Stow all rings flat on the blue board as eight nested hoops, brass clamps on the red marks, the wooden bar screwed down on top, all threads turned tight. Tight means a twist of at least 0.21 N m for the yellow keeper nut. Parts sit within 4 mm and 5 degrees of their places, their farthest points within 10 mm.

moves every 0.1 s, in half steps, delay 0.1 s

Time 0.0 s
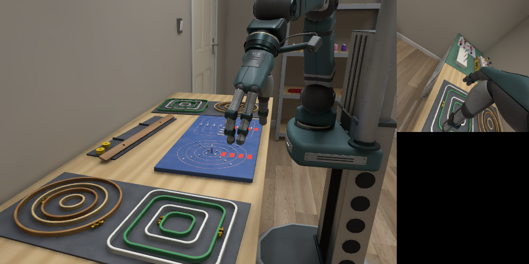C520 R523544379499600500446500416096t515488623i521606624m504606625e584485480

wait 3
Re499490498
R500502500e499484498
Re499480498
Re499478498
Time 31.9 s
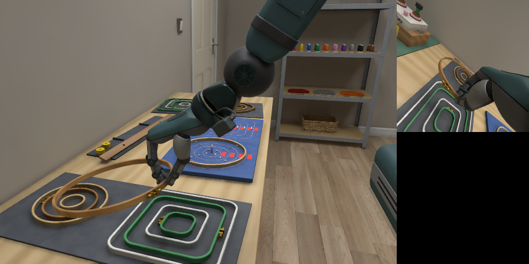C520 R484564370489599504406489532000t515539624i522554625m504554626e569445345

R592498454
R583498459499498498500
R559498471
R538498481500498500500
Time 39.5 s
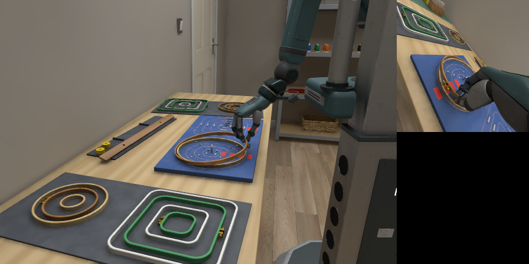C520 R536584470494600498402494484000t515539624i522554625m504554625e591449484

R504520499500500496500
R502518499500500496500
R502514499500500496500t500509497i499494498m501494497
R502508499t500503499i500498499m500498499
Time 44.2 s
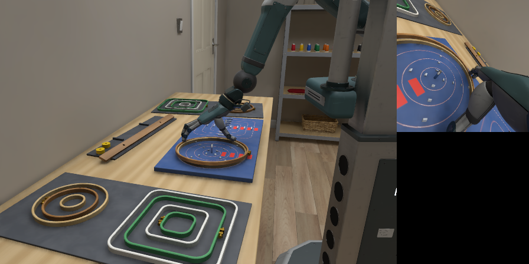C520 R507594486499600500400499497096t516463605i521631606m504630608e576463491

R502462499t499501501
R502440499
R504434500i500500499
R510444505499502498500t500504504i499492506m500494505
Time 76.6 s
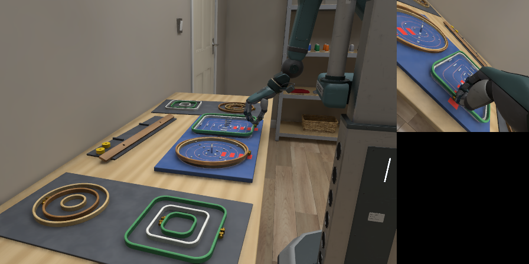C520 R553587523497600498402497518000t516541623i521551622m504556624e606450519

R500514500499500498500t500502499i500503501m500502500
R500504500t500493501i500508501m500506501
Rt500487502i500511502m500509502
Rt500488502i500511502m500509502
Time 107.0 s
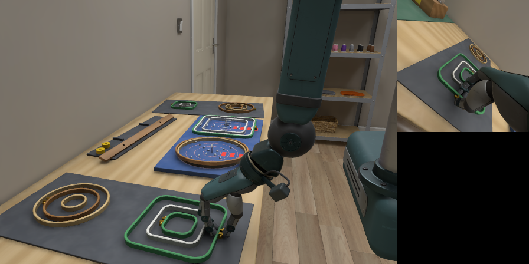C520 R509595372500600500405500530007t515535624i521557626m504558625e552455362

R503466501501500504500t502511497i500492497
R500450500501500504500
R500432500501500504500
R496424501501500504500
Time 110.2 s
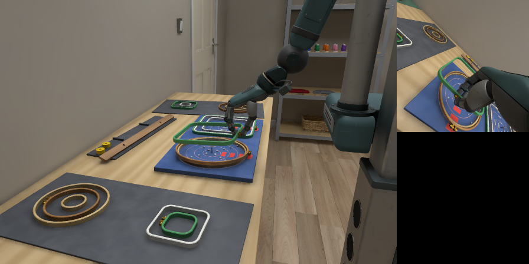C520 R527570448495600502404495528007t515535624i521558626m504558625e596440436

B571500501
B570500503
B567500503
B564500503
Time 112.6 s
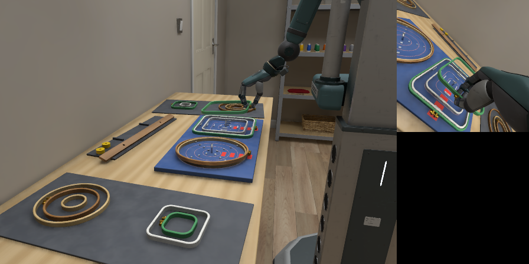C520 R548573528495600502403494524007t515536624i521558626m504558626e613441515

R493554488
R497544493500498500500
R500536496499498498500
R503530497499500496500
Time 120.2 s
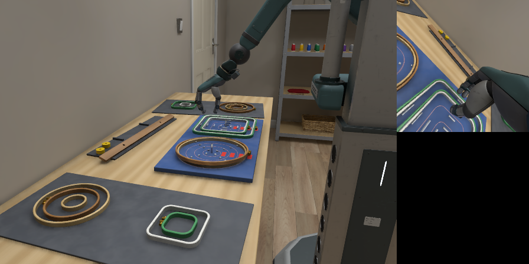C520 R505576526502600500401502516027t515520625i521561626m504562626e591458515

R406496461500490500500t500505499i500497499m500498499
R408496461500490500500t500505500i500500499m500499500
R416498460500492500500
R426498464500494500500m500501500
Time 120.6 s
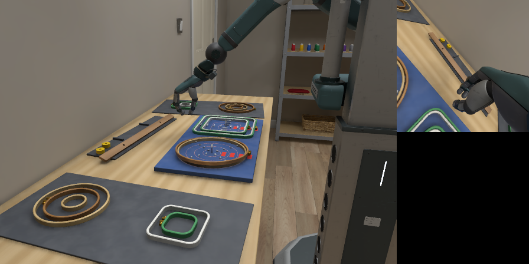C520 R485576518503600500400503509015t516530624i521559625m504560625e582468512

R447498473500496500500
R468500483
R486500491
R497498497501500502500
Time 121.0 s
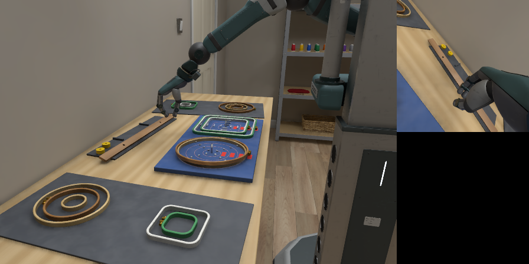C520 R473576512504600500400504506013t516532625i521561625m504561625e576478510

hold
hold
R500500500500500500500
B495500500
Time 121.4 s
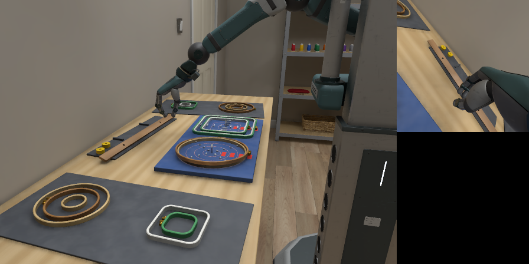C520 R472576512503600500400503505013t516533625i521561625m504561625e576478510

B486500501
B476500502
R500500496 B467500502
B458500502
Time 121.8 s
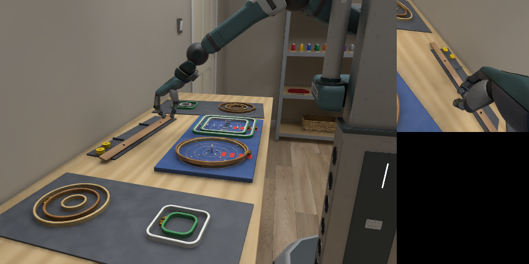C520 R471576506503600500400503505013t516533625i521561625m504561625e574478504

B451500503
B445500504
B440500504
B435500504
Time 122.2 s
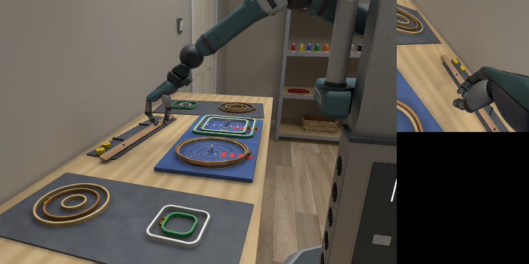C520 R466576485503600500400503504013t516533625i521561625m504561625e570478484

B432500505
B430500505
B430500504
B431500504
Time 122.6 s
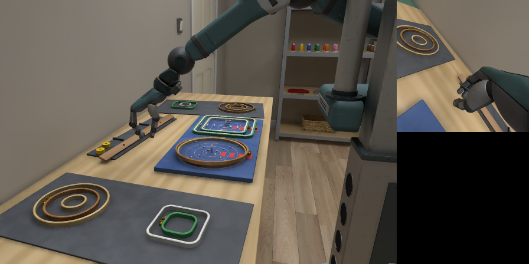C520 R459576454503600500400503503013t516533625i521561625m504561625e563478455

B434499505
B437499505
B443500502
B448500500
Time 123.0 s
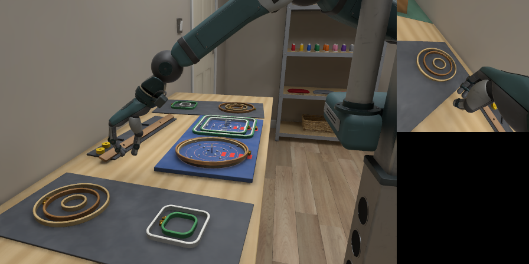C520 R453576423503600500400503502013t516533625i521561625m504561625e557478426

B455500502
B464500503
B473500502
B482500501
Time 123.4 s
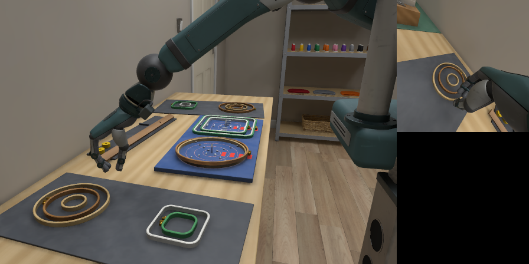C520 R449576403503600500400503501013t516533625i521561625m504561625e553478406

B491500501
hold
hold
hold
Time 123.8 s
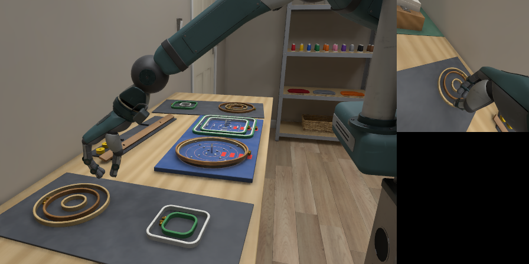C520 R448576398503600500400503501013t516533625i521561625m504561625e552478401

hold
hold
hold
hold
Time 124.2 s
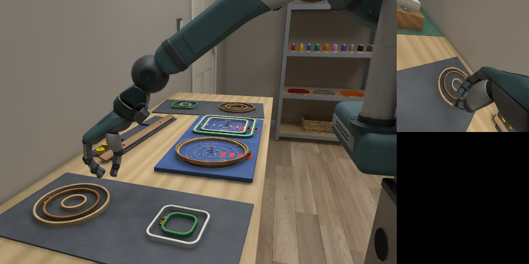C520 R448576398503600500400503501013t516533625i521561625m504561625e552478401

hold
hold
R500510500
R498526501
R496546500501500502500
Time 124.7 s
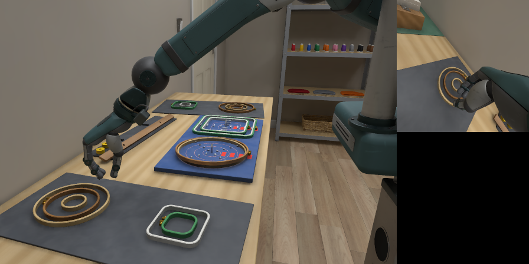C520 R448577398503600500400503501013t516533625i521561625m504561625e551478401

R494560500
R496560500501500502500
R500552500500500504500
R504538499
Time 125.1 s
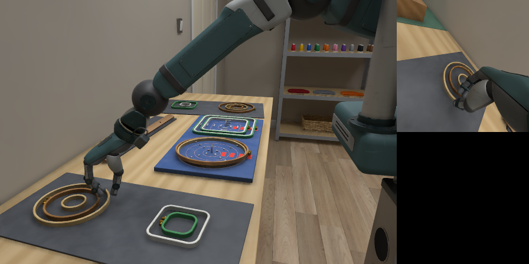C520 R447589398502600500400502501013t516533625i521561625m504561625e548486401

R506526500
R509516501
R509512501
R506506500
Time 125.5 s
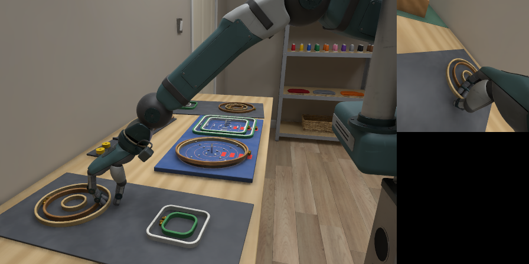C520 R448594398500600500400500501013t516533625i521561625m504561625e547489401

R504506500
hold
Rt499507500i500497501m500496501
hold
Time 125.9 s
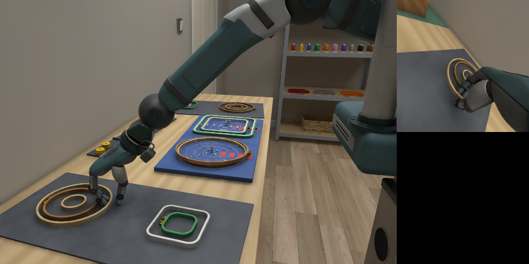C520 R448595399500600500400500501013t516533625i521561625m504560625e547488401

Rt500507499i500495500m500501500
Rt500509499i500493500
Rt500508499i500495500
Rt500507498i500497498m500497500
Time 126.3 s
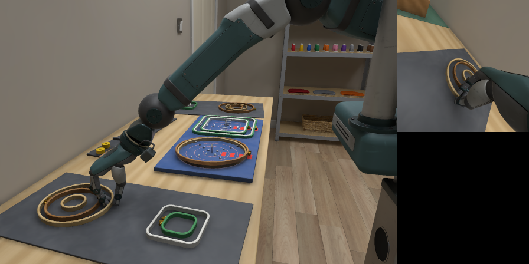C520 R449594398500600500400500501003t515539625i521557627m504559625e547488401

R502502499t501511495i500494496m500495499
R499494498501500502500t502516493i499490495m500493498
R497478499500500504500
R496460500500500504500t501513495i499492497m500496498
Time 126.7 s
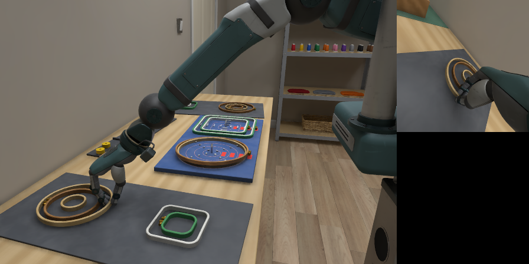C520 R448594398499600500400499501000t515541624i521556625m504557625e547488401

R496444501500500504500t501510497i500493498
R496428500501500504500
R496418500501500504500
R497432499
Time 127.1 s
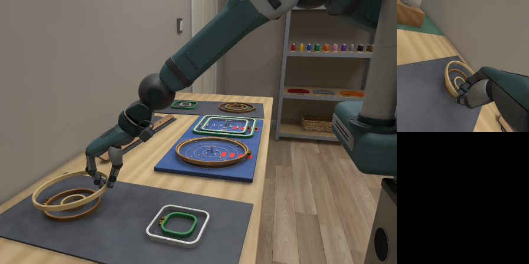C520 R447583398497600500400497501001t515541624i521556626m504557625e550481401

R500458500501500502500
R498480501
hold
hold
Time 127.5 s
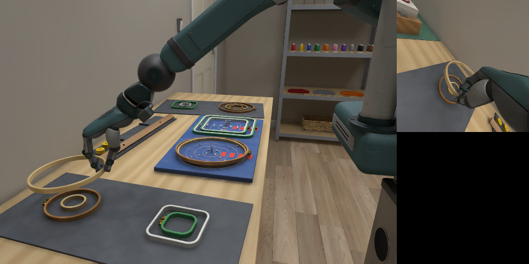C520 R447573398495600500400495501001t515541624i521556626m504557625e553475401

hold
hold
R515500505
R531498514500502500500
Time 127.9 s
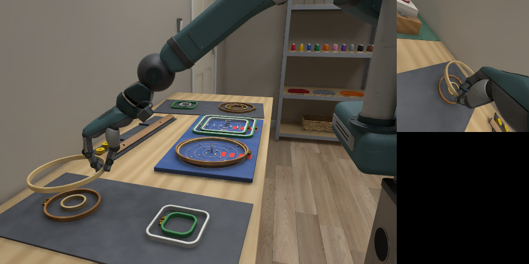C520 R447573399495600500400495501001t515541624i521556626m504557625e553475401

R558496527500506500500
R580496535500508500500
R595496540500508500500
R601496540500508500500t501512496i499492497m501494498
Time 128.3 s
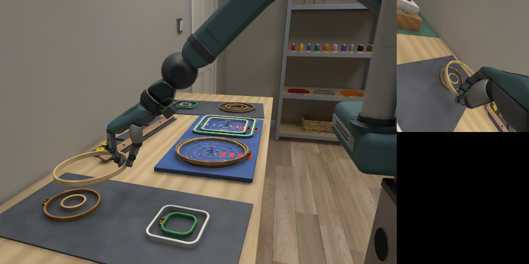C520 R460572405494600500400494505001t515541624i521556626m504557625e559466403

R605496539500508500500t501513495i499491496m501494497
R606496536499508498500t501515494i499490496m500493497
R607496534499508498500
R607496532499508498500
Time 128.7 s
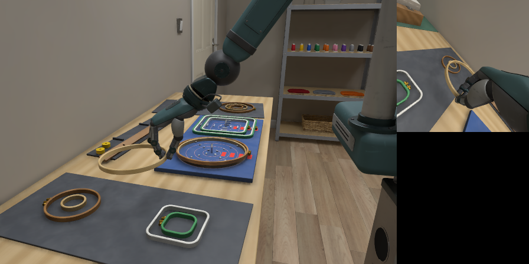C520 R483571413494600501401494511000t515541624i521556625m504557625e570454406

R607496527499508498500
R608496525499508498500
R602498520501508497500
R593498518499508498500
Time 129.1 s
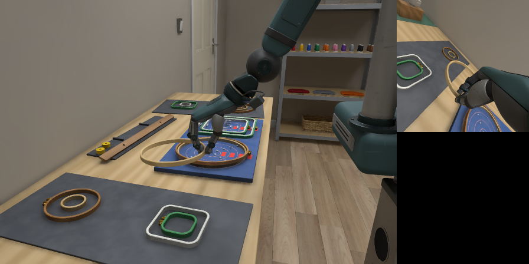C520 R506570418494600501402494517000t515541624i521556625m504557625e582445408

R569498512
R543498507500504500500
R521500505t501512496i499492497
Rt501509497i500494498m501494497
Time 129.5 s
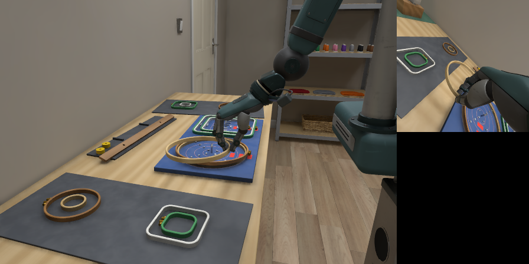C520 R519570420494600501402494521000t515541624i521556625m504557625e589441409

hold
hold
B504500500
B515500498
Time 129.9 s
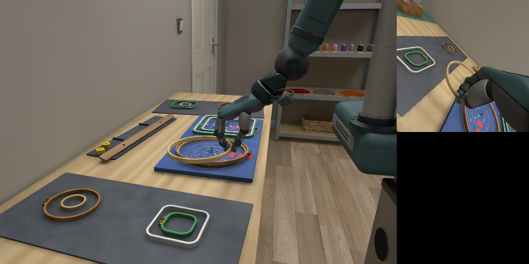C520 R519570420495600501402494521001t516541624i521556625m504557625e590441409

B531500495
B545500493
B553500492
B556499491
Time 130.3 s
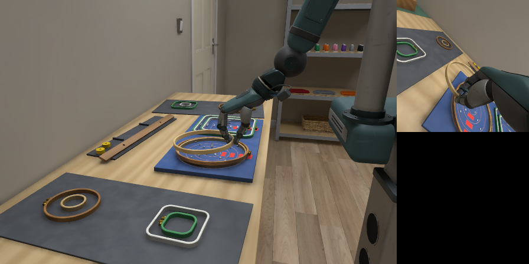C520 R522570436495600501403495523001t516541624i522556625m504557625e592441421

B554499491
B546500494
B533500497
B518500497
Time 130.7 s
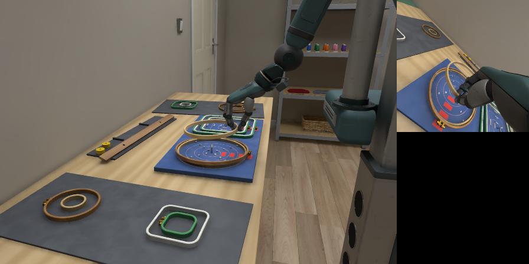C520 R528570458495600501403495525001t516541624i522556625m504557625e598441443

hold
hold
hold
hold
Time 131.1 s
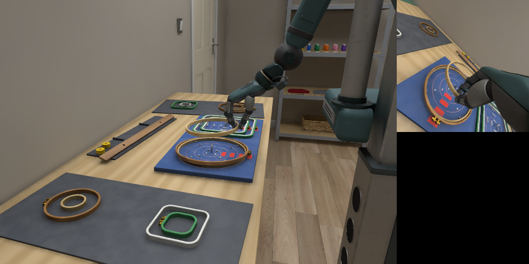C520 R529570462495600501403495525001t516541624i522556625m504557625e599441448

hold
hold
hold
hold
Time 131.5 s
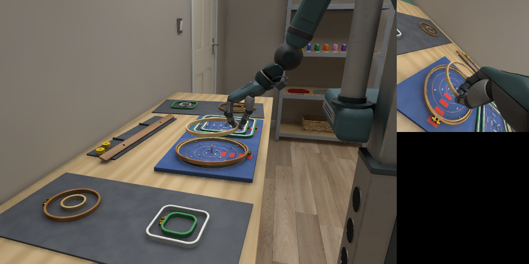C520 R529570462495600501403495525001t516541624i522556625m504557625e599441448

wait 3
R500510500
R499524498
R497546499
R497562499
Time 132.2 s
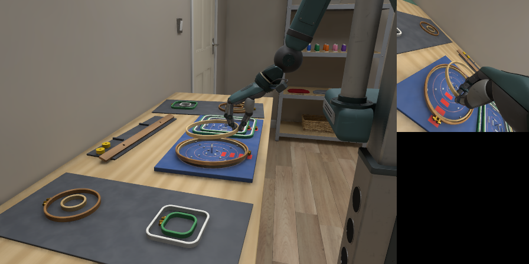C520 R529573462495600501403495525001t516541624i522556625m504557625e597442448

R497562499
R499554498500498500500
R501544497499498498500
R500536500499500496500
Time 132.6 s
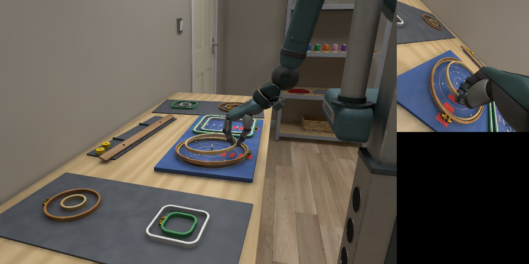C520 R528585462495600501403495525001t516541624i522556625m504557625e585450451

R500526500499500496500
R502518499499500496500t500507498i499496499m500496498
R502508499t500502499i500499499m500499499
Rt500499500i500501500m500501500
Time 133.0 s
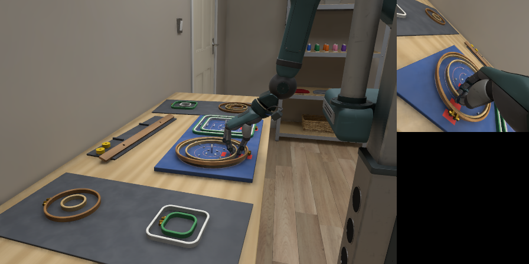C520 R528591462498600501403498525001t516541624i522556625m504556625e580454452

Rt500497500i500503500m500504500
Rt500495500i500505500m500505500
Rt500496500
Ri500502500m500500501
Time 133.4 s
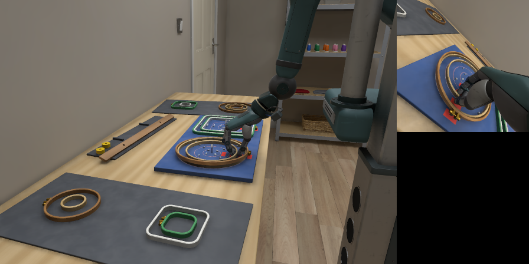C520 R528592462498600500403498525007t516538625i521559625m504560624e580455452

Rt500498500m500498500
R500498500i500499500m500498500
R500486500
R500470500t500498500
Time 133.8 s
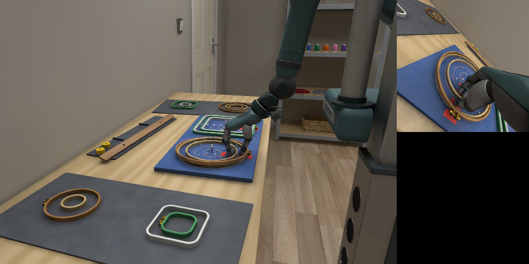C520 R528592462498600500403498525011t515535624i521562625m504560625e580454452

R500450500m500501500
R502438499
R502444499
R500460500
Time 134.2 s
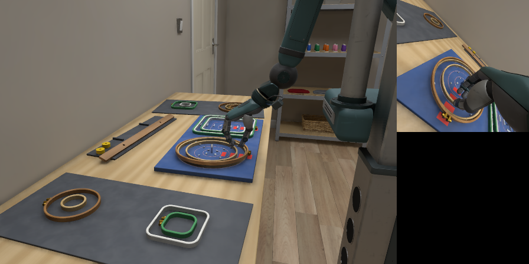C520 R528582462498600500403498525013t515533625i521561625m504560625e588448450

R498480501
R500492500
hold
hold
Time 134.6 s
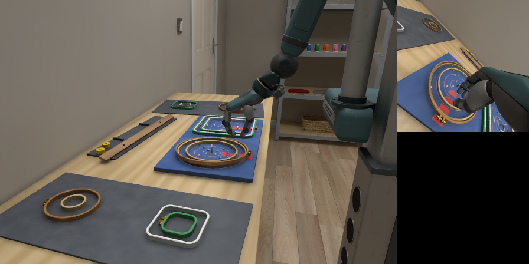C520 R528577462498600500403498525013t515533625i521561625m504561625e593444449

hold
R498500511500502500500m500501500
R496500527499506498500
R490500551499512498500
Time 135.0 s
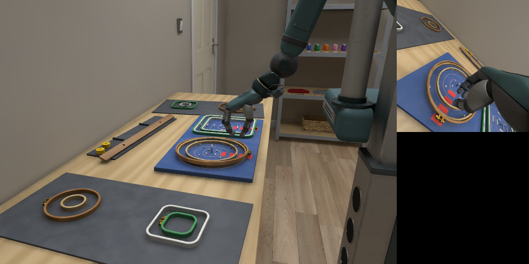C520 R528577462498600500403498525013t515533625i521561625m504561625e593444449

R487500572500516500500
R490500592500520500500
R493498604499522498500
R499498608499522498500
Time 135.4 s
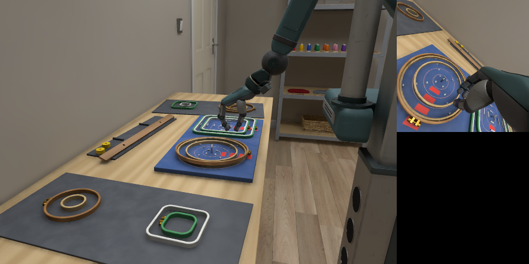C520 R525577479499600500408499538013t515533624i521561625m504561625e592446455

R504498610501522497500
R508498610502522499500
R514498608500522500500
R520498608499522498500
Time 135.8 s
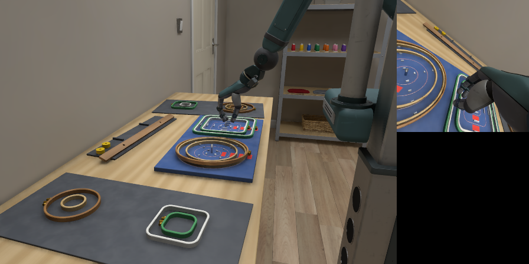C520 R525576502500600499415501553013t515533624i521561625m504561625e592449464

R524498606499520498500
R529498607502520499500
R534500605502520499500
R540500603500520500500
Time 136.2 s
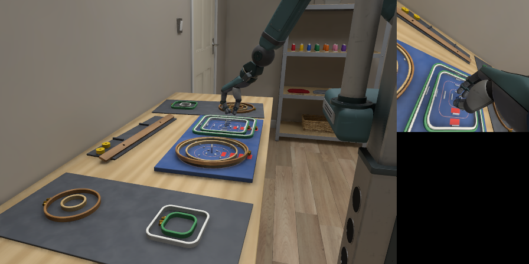C520 R530576524501600499424502565013t515533624i521561625m504561625e594452473

R541498600500520500500
R547498600499520498500
R550498596499518498500
R552498591500518500500
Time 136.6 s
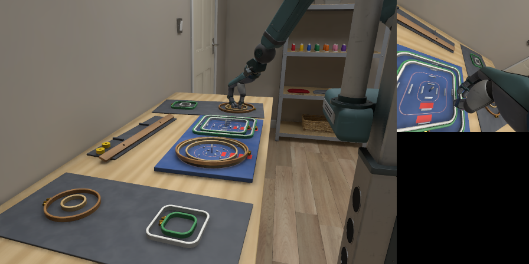C520 R537576542502600497434503575013t515533624i521561625m504561625e597456482

R551498583500516500500
R541500561500512500500
R529500540500508500500
R516500519
